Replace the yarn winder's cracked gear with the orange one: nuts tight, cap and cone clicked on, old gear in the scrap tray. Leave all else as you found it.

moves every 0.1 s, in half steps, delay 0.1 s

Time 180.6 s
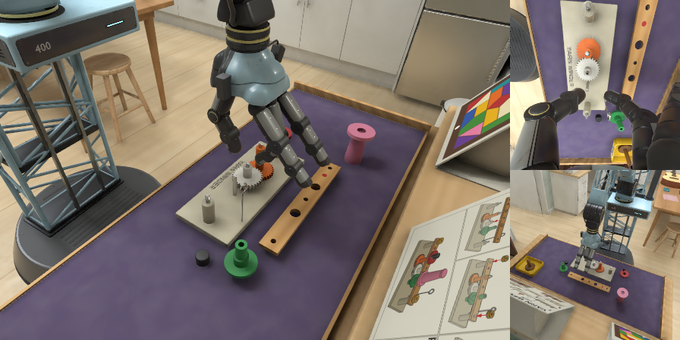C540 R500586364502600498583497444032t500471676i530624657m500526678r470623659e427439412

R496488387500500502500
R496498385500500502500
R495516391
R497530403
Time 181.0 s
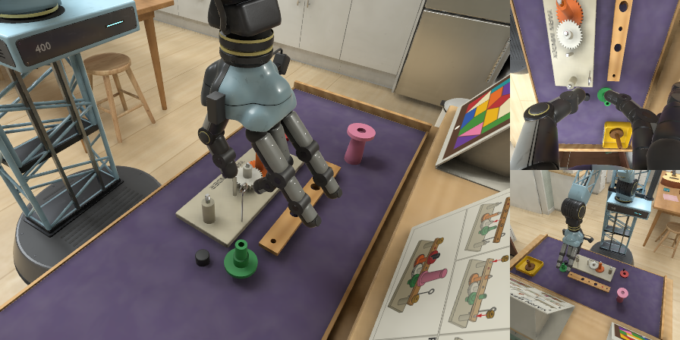C540 R500582342501600500583499444032t500471676i530624657m500527678r470622659e427445401

R498538433
R500536464498500500500
R500522488
hold
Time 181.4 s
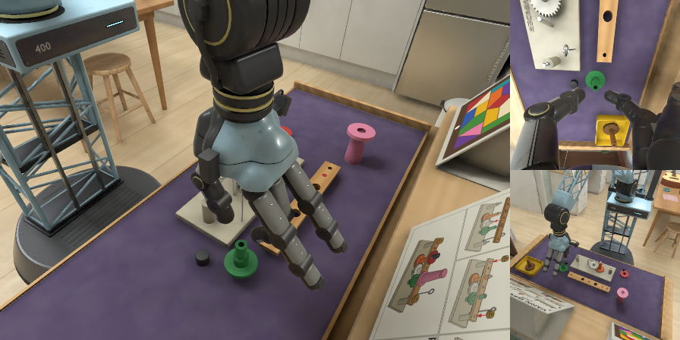C540 R499590326500600500583500444032t500471676i530624657m500527678r470622659e430454391

hold
hold
R500514500t500502500m500499500r500502498
R500526500m500497499
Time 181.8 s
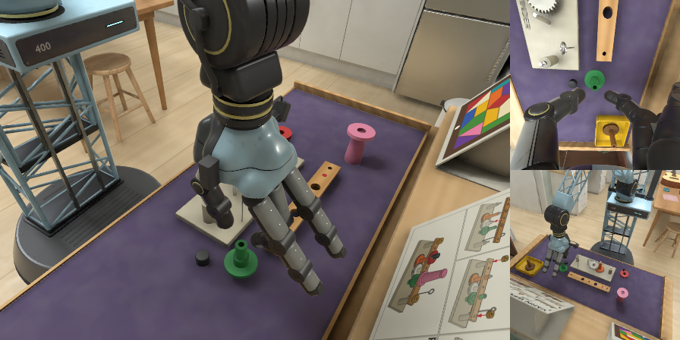C540 R499590326500600500583500444032t500471676i530624657m500527678r470622659e430454391

R500540500t500506499i500498502m500492498r500500499
R500544502t500501500i500500499m500499500r500503497
R500538502t500505499i500499501m500494499r500503498
R500524500t500499500i500502498m500503501r500505496
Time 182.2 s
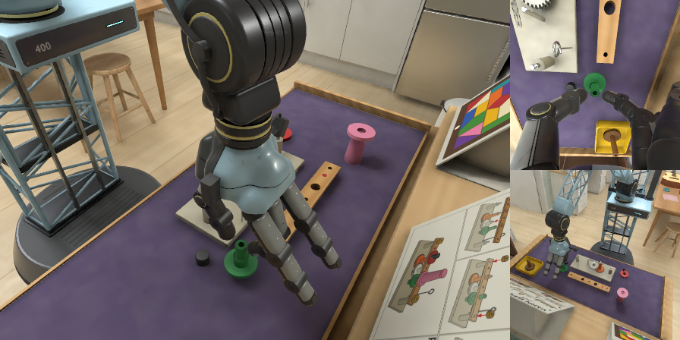C540 R499598327500600500583500444024t500474675i530622659m500522677r470619662e432458389

Ri500504496r500505496
Ri500503497
R500500500i500503497
R500500500t500503500i500503498m500497500
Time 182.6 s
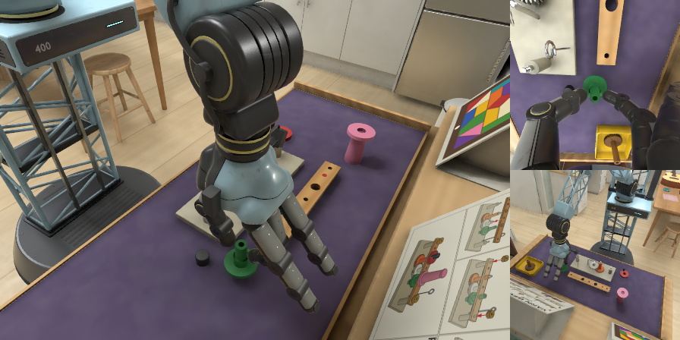C540 R499600326500600500583500444027t500474675i530622659m500524678r470624658e432459388

Rt500504500
Rm500496500
Rt500504500m500496500
Rt500504500m500496500
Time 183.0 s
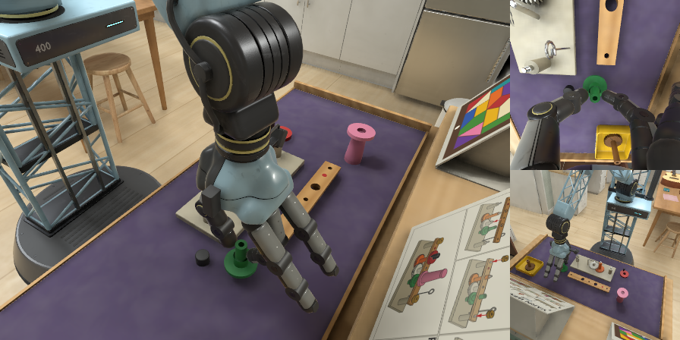C540 R499600326500600500583500444021t500477675i530624657m500521678r470623659e432459388

Rt500504500m500496500
Rt500501500m500499500
Rt500504498i500496503m500492497r500499500
Rt500508497i500493506m500486494r500495504
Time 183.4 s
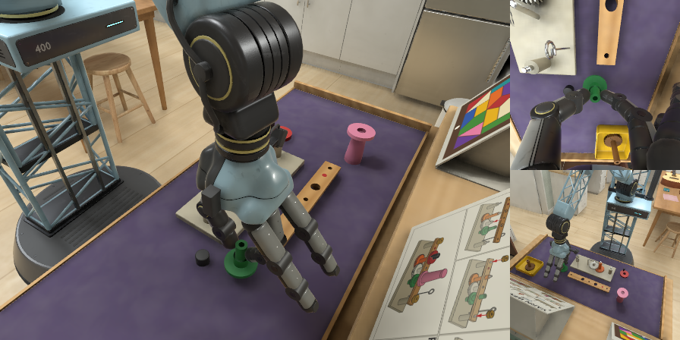C540 R499600326500600500583500444015t500480676i530624657m500519678r470623659e432459388

Rt500510496i500492506m500484493r500492506
Rt500510496i500492506m500484494r500493505
Ri500492506r500496503
Ri500492505r500499501
